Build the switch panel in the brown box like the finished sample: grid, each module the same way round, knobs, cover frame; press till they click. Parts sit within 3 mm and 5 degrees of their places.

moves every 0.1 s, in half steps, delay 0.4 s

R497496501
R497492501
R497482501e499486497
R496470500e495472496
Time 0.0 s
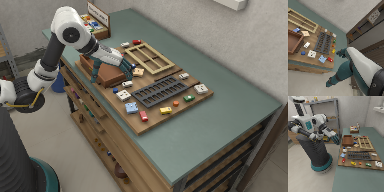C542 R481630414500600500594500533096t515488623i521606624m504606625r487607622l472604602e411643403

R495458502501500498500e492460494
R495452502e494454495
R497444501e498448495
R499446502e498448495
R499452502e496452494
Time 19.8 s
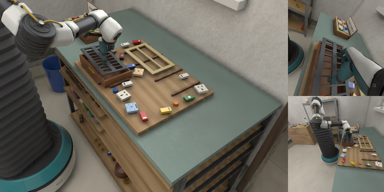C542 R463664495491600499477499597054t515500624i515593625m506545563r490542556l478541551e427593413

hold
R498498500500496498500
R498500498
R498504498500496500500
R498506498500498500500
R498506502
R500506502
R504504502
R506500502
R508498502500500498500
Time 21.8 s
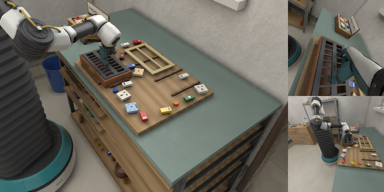C542 R465670494500600501474499597054t516500624i516593625m506545563r490542556l478541551e424597414

R500498502500500502500t500505501i500495501m500500501l500499500
R500500502t500499500i500501500m500500501r500499500
R500500502498500502500t500497500i500503500
R498496502t500495500i500505500
R498488502t499496500i500505500m500499505r500498503l500500503
R498482502i500502500m500500506r500499506l501499503
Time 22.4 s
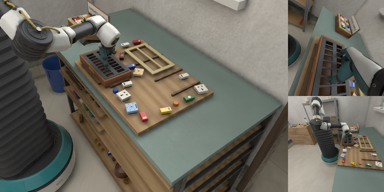C542 R465670494500600501474499597054t516500624i516593625m506545563r490543556l478542551e424597414

R498476500t499501500i499500500m500500506l501499506
R498474500i499499500m500500506r500500503
R498482502r500500502l501499504
R498492502m500499503r500500502
Rr500500502
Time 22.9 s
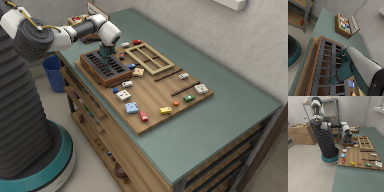C542 R465669494499600500474500597063t516494624i516600625m506544567r490540559l478540553e425596414

Rm500500501r500500502l500500501
R500496504t500506500i500494500r500500502
R500488512500498500500t500512500i500488500
R504480526500494498500t500511500i500488500
R517480546500488496500t500511500i500490500
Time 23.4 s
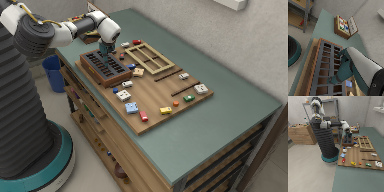C542 R465666494499600500474500597061t515495624i515598625m506543574r490540564l479539559e427592412

R527486564500482496500t500504500i500496500
R525492582500478498500t500503500i500497500
R518496596500474498500t500502500i500496500
R508500604498470500500t500509499i501490499m500500498r500500498l500500498
R500502602498468500500t500502500i500497500m499500500r501500500l501500500
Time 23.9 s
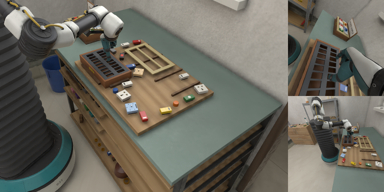C542 R467663501501600500468500595039t515509625i515584625m506544574r490540566l478539559e426598418

R493506584500472502500t500499500i500503500m500500501r500500501
R491510560500480502500m500500501l500500501
R495512532500490500500
R496512512500496498500
R498514502
